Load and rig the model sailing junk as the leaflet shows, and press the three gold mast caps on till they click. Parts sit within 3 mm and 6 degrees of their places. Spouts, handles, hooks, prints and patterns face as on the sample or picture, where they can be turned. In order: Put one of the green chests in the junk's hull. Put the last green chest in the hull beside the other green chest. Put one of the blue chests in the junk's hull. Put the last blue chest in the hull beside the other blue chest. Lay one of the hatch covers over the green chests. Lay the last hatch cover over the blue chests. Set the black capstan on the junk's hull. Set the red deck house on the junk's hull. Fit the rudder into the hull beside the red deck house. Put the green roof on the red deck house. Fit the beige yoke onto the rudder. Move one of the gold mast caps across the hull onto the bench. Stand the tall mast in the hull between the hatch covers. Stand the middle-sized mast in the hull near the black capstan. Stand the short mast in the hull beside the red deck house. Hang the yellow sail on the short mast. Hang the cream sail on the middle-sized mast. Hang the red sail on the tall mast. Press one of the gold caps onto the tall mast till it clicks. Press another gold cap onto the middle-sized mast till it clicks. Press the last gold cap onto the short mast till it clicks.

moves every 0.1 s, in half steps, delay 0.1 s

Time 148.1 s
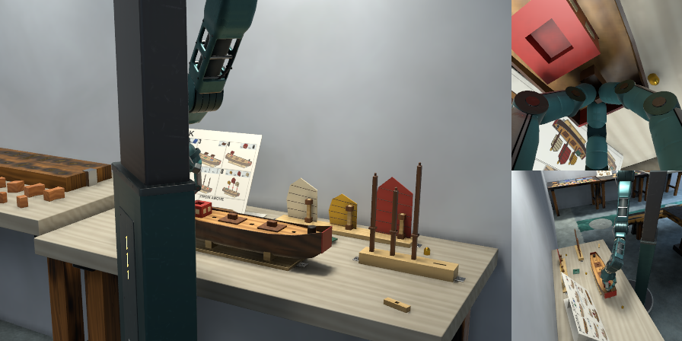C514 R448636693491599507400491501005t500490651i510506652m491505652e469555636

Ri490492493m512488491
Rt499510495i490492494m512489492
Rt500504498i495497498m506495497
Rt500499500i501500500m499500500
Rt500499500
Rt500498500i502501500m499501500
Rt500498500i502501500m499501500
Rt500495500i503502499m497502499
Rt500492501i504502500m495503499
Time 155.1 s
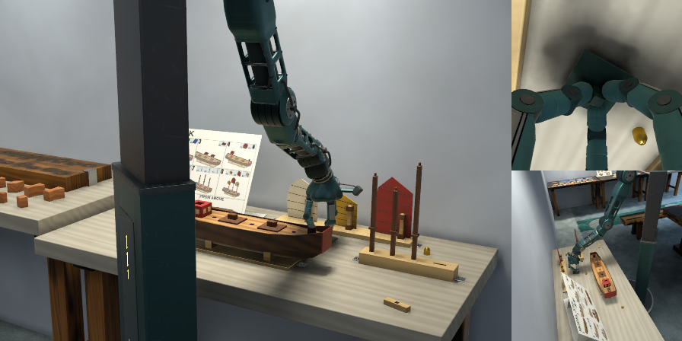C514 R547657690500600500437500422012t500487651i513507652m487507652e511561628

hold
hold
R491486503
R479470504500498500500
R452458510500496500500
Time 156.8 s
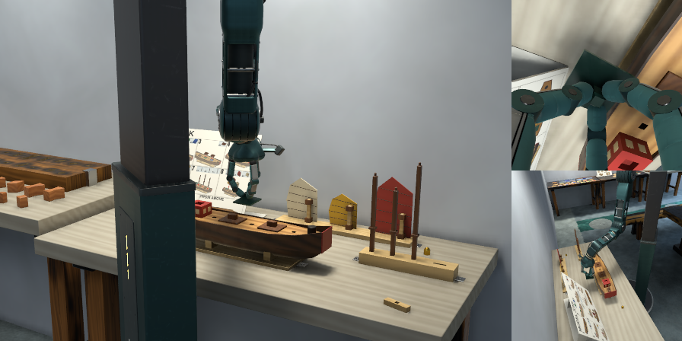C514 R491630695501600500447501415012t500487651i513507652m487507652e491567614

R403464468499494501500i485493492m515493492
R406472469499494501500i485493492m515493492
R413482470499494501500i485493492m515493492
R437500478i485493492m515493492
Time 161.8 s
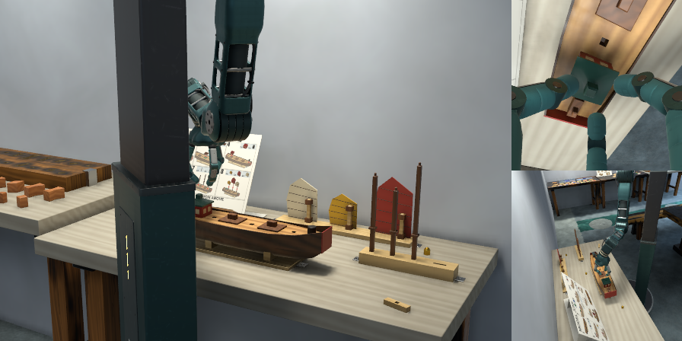C514 R469618683497600495441494420038t500473652i523513653m476514652e487568612

R594500465499538499500
R588508465499538496500
R587512466499538496500
R584512469499538496500
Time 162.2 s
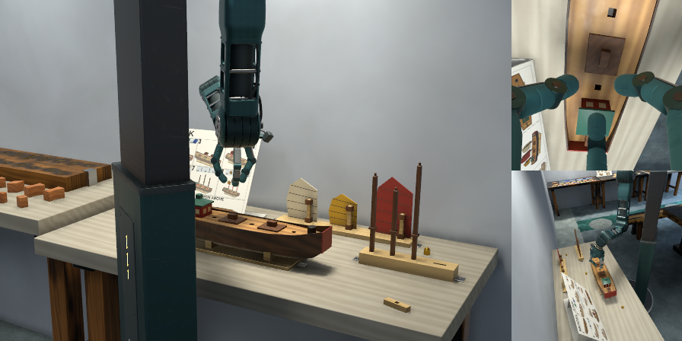C514 R488617675497600495421495439038t500473652i523514653m476514652e492569604

R583514468500538497500
R581514469500538497500
R578514469500538497500
R577514468499538496500
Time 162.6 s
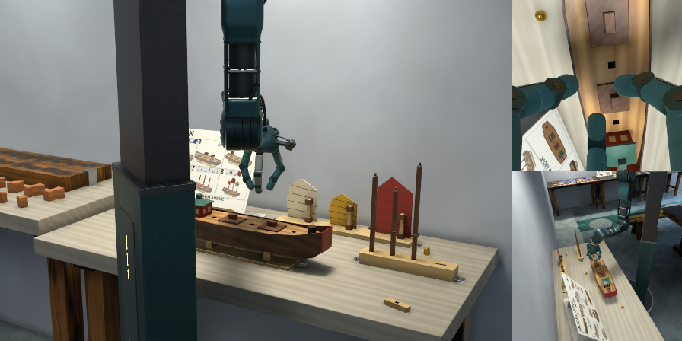C514 R506620669497600496407496463038t500473652i523514653m476514652e494570599

R574514465499536496500
R573514460500536497500
R570514457500538497500
R567514455500538497500
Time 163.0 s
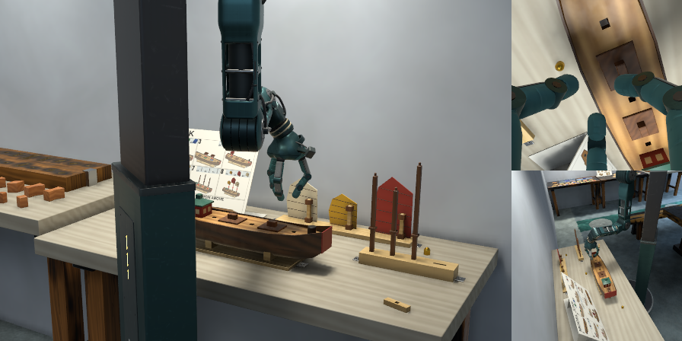C514 R521623662497600496401497489038t500473652i523514653m476514652e495570597

R566512453500538497500
R562512449500538497500
R559514446499538496500
R556514443499538496500
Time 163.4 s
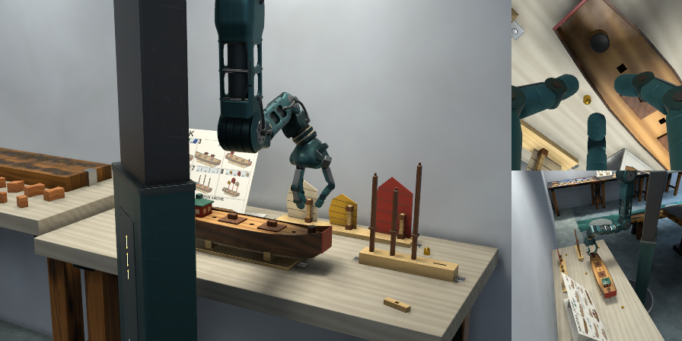C514 R535626652497600497401498517038t500473652i523514653m476514652e494570595

R555512442500538497500
R554512437500538497500
R549514433500536497500
R547514430500536497500
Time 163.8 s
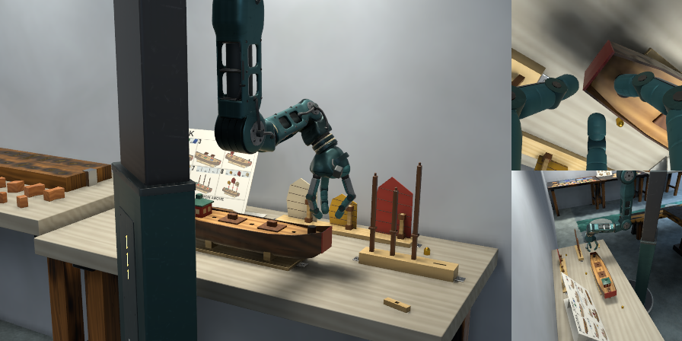C514 R547628639498600498410499543038t500473652i523514653m476514652e493570594

R544514427499538499500
R544514427499538499500
R544514427500538497500
R544514424500538497500
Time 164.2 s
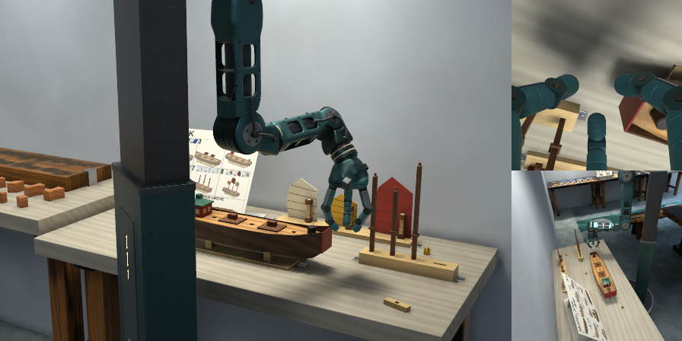C514 R556631624498600499425500566038t500473652i523514653m476514652e493570594

R544514422499538499500
R547516419499538499500
R547522419499538499500
R548530417499538499500
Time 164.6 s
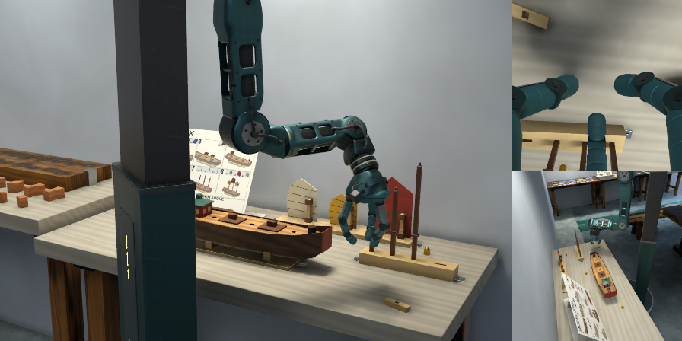C514 R565635608499600500445500584038t500473652i523514653m476514652e496570596

R548538417499536499500
R542550426500534500500
R534560440500528500500
R520556464499518499500
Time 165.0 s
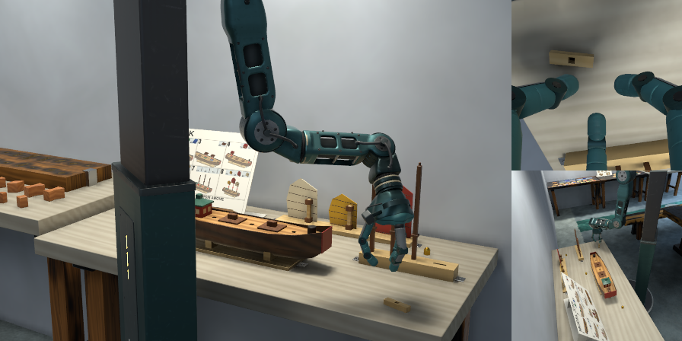C514 R575643591499600500469499595038t500473652i523514653m476514652e507569597

R509544483
R503524494
hold
hold
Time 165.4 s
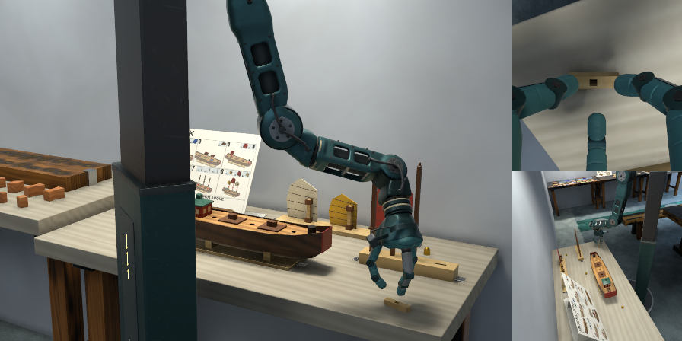C514 R578652586499600500477500597038t500473652i523514653m476514652e514567597

hold
R501514501
R503528500500498500500
R504536499
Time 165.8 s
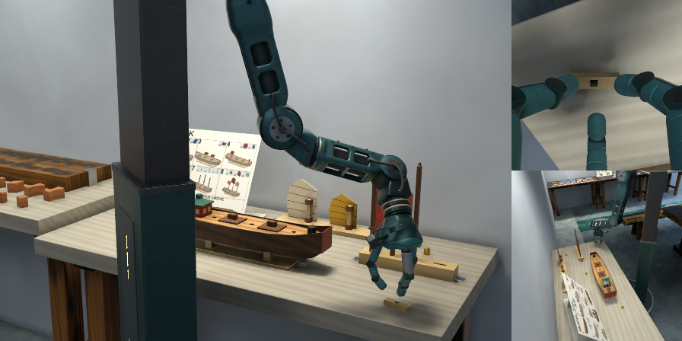C514 R578653586500600500477500597038t500473652i523514653m476514652e515567597

R503538497
R501534499
R501524499
R501512501
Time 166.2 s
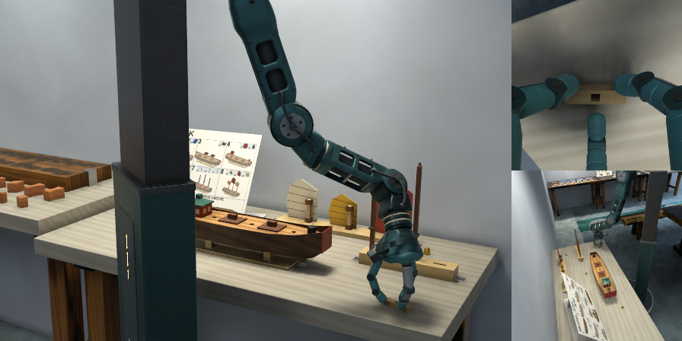C514 R578661586499600500476500597038t500473652i523514653m476514652e520566598

hold
hold
Rt500502500i498499500m502499500
Rt500504500i496497500m504498500
Rt500504500
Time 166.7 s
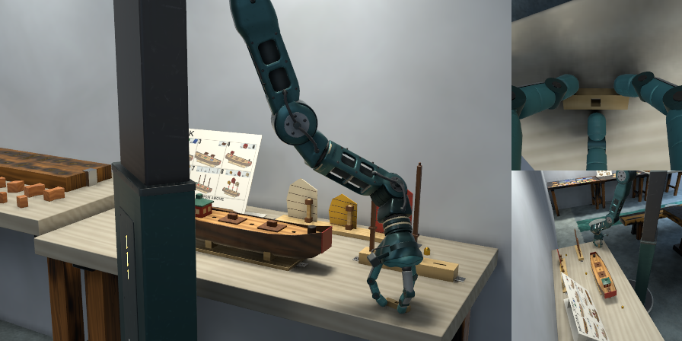C514 R579662586500600500476500597037t500473652i523513652m476514652e522565598

Rt500504500i496497500m504498500
Rt500504500i496497500m504498500
Rt500504500m504498500
Rt500502500i497498499m503498499
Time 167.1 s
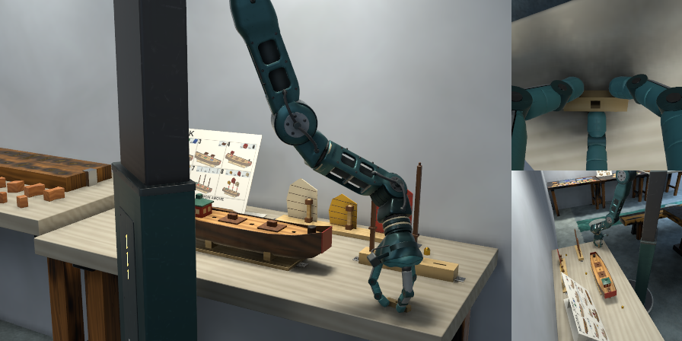C514 R579662586500600500476500597027t500478652i518511653m481511652e522565598

Rt500503499i495497498m505497498
hold
Rt500504499i495497498m506497498
Rt500503499
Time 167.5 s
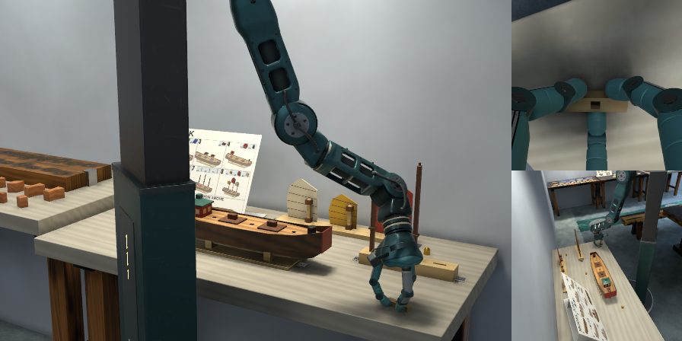C514 R579662586500600500476500597022t500481652i515509652m482510652e522565598

hold
hold
R500482500500496500500
R499458501500492500500
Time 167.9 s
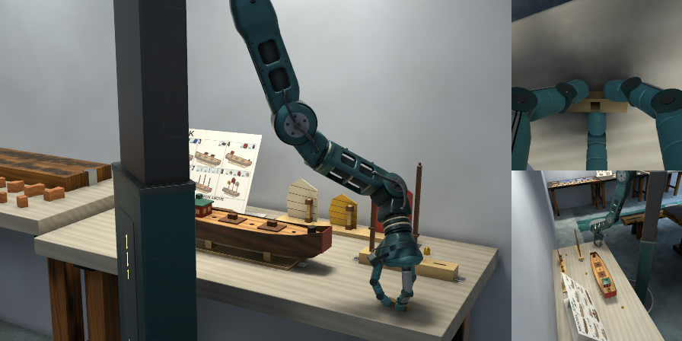C514 R579662586500600500476500597020t500482652i514508651m482510652e522565598

R491434511500488500500
R484420524500482500500
R472416543500476500500
R461422560500474500500
